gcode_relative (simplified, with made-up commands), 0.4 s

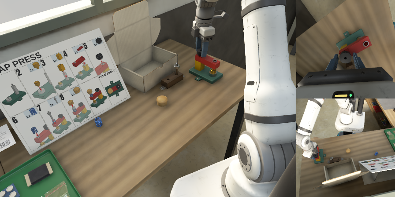R 608 -161 110, 0 0 -100, -99 10 0, 47. Camera -126 335 593, 72 -23 -65, -36 -93 -7

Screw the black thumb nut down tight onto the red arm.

G91 G1 X0.3 Y0.1 Z0.6 A0.0 B0.0 C0.3 S23.7
